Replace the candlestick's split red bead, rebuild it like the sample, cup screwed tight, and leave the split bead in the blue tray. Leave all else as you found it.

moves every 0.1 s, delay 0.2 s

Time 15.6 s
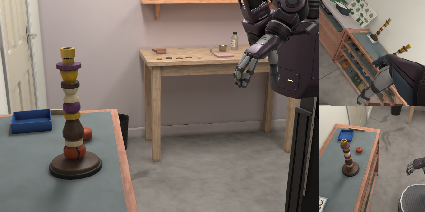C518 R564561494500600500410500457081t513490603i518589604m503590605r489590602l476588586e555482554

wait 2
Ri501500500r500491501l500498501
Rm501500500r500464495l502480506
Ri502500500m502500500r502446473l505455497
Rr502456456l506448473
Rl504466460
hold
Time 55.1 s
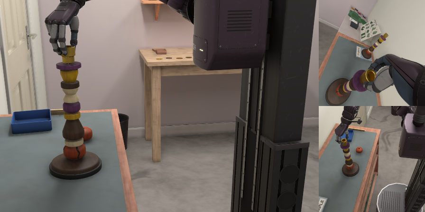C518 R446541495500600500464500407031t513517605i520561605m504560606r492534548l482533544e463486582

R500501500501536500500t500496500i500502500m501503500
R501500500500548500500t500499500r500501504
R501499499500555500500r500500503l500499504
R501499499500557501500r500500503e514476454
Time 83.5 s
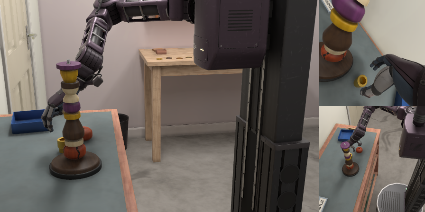C518 R432600519503600499416502445059t513504604i520576605m505575605r492533555l482532550e458525593

R507490479493499490500e503520501
R508487477491498488500e505524503
R508483478489497487500e506526502
R507480480486497486500e508528504
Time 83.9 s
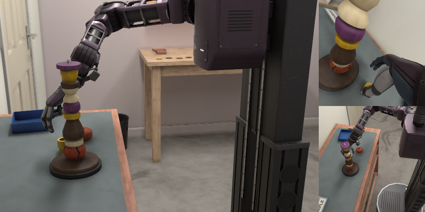C518 R435596511516598490418508443059t513504604i520576605m505575605r492533555l482532550e459533593

R505476484484496486500e510528505
R503474489483496487500e511527505
R500472494482496489500e512525506
R498472498482497491500e512523506
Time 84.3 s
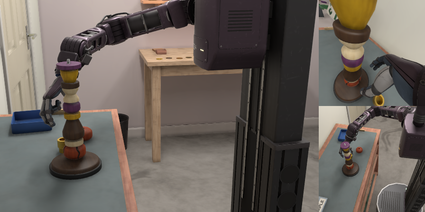C518 R438587504536589472423512437059t513504604i520576605m505575605r492533555l482532550e463544595

R496474502483498493500e512519507
R496478505485499495500e511516506
R496482505488499497500e509512505
R497488504491499498500e506508504
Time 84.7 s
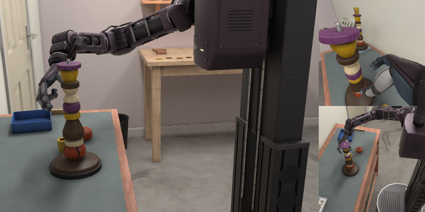C518 R436575505547574452426503432059t513504604i520576605m505575605r492533555l482532550e468553597

R499494502e503504502
hold
hold
R502500498500500500500
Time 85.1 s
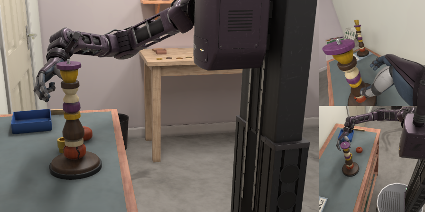C518 R435573506548571448427500432059t513504604i520576605m505575605r492533555l482532550e469555598

hold
R503500498
R505501495
R508503491
R513505485
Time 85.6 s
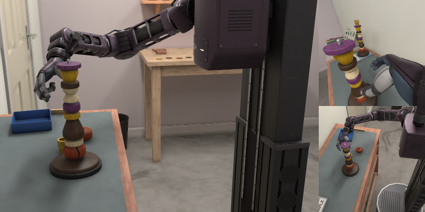C518 R436573505548571448427500432059t513504604i520576605m505575605r492533555l482532550e469555598

R516507482t500506500i500494500m500495500
R518508481
R515507484i500494500m500495500
R511505488t500505500i500495500m500495500
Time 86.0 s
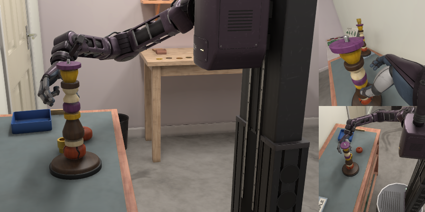C518 R442576499548571449427500432052t513507604i520571605m505572605r492533555l482532550e469557595

R507503493t500504500i500495500m500495500
R504501496t500504500i500495500m500495500
R503500498t500499500i500495500m500495500
Ri500495500m501495500
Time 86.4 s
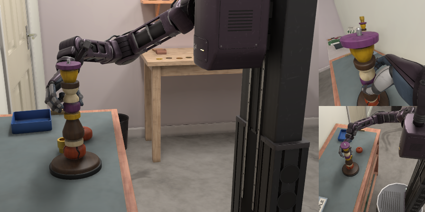C518 R445577495548571448427500432043t513511604i520566605m505567605r492533555l482532550e469559593

R501500499i499500500m501495500
Rt500507500i499498500m500498500
Rt501515498i499495499m500496498r500500498l500501498
Rt501521496i500492498m499493497l501500498
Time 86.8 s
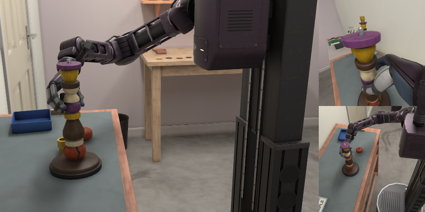C518 R445577495548571448427500432040t513511605i519563605m505563606r492533555l482532550e469559593

Rt501518497m500491497r500500497l501500498
Rt501518496i499490498m500489497l500500498
Rt501518497r500500498l500500498
R501497499r500500498l500500498
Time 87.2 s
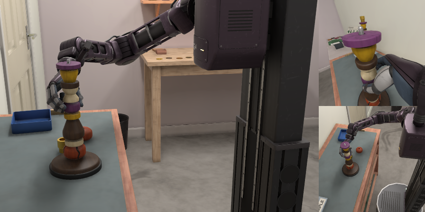C518 R445577495548571448427500432037t513513604i520563605m505564605r492533553l483533547e470559593

R501493499r500500498l500500498
R501485499
R501475500r500500498l500501498
R502466500
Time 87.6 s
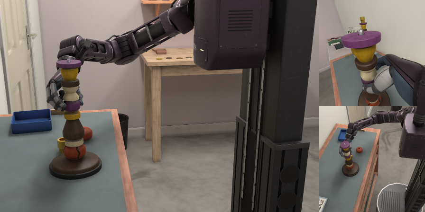C518 R445575495548571448427500432037t513513604i520562605m506563605r492533550l482533545e469558593

R502459499
R501456499r500501499l500501499
R501454499
R502457499
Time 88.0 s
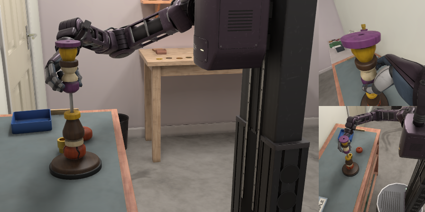C518 R445559495548571448427500432037t513513604i520562605m506563605r492533549l482534543e465551593

R502460499
R502468499m499491498r499501499
R501478499
R501488499
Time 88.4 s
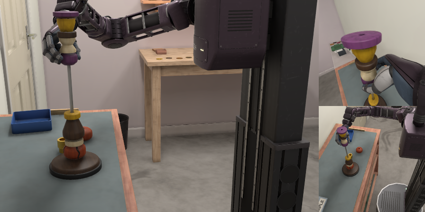C518 R445542495548571448427500432037t512513604i520562605m505563605r492535548l482535543e461543591

R501495500
hold
hold
hold
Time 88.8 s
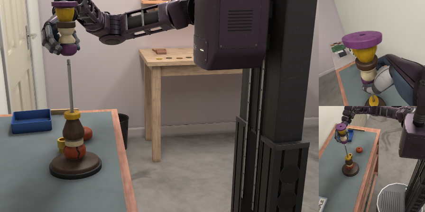C518 R445540495548571448427500432037t512513604i519562605m505563605r491535548l482535543e460541591

R499499498
R496500498500501501500
R491500497500502501500
R485502496500503500500
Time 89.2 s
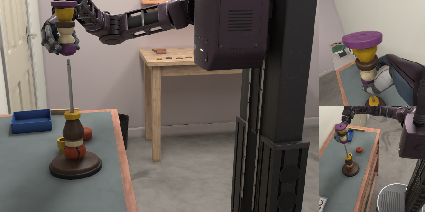C518 R443540495548571448426500432037t512513604i519562605m505563605r491535548l482535543e460541590

R479504495501504500500
R475509495501505500500
R473517495501506501500
R474526495501507501500
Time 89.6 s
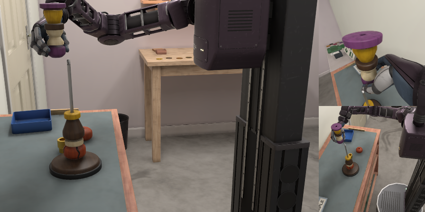C518 R435542493545571446423500436037t512513604i519562605m505563605r491535548l482535543e459541587

R477535495501508501500
R480542496500509500500
R482547496500509500500
R483549497500508500500
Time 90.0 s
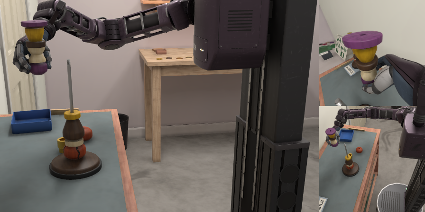C518 R424559491538572442416501446037t512513604i519562605m505563605r491535548l482535543e460546585

R484549497500508501500
R485550496500508501500
R484550496500509500500
R484549496500509500500
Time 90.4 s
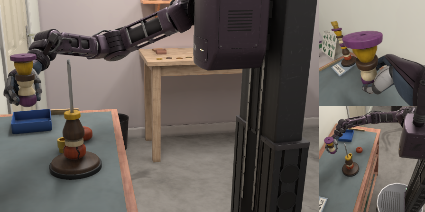C518 R416580490531572438410501456037t512513604i519562605m505563605r491535548l482535543e464555582

R484548497500508500500
R485546497500508501500
R488542497500507501500
R491537497501505501500
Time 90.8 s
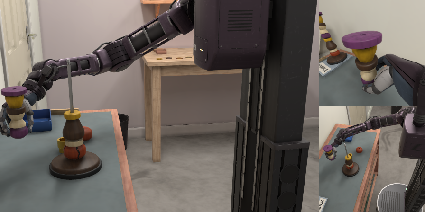C518 R410597489525571435406501465037t512513604i519562605m505563605r491535548l482535543e467563575

R494531498501503500500
R497526499500502500500
R499520500
R501514500
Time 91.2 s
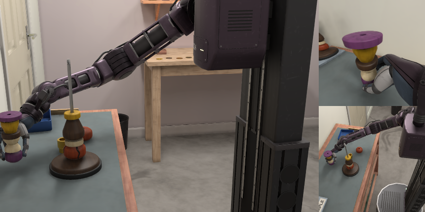C518 R407611488522572434405501469037t512513604i519562605m505563605r491535548l482535543e469566568

R501509499
R501506499t501515498i499493499m501493498r500501499
Rt500505500i500498500m500498500r500501500
Rt500499500i500501500m500501500r500499500
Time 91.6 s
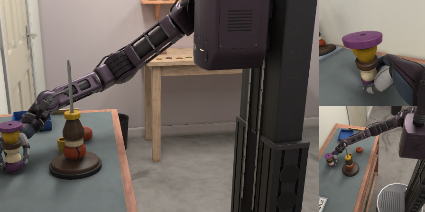C518 R406616488522572434405500470038t512512605i519562605m505563605r491535547l482535543e470568565

Rt500497500i500503500m499503500r500499500
Rt500495500i500505500m500505500
Rt501490499i500512500m500513499r500500503l500500502
Rt501493500m500510500r500499503l500499503
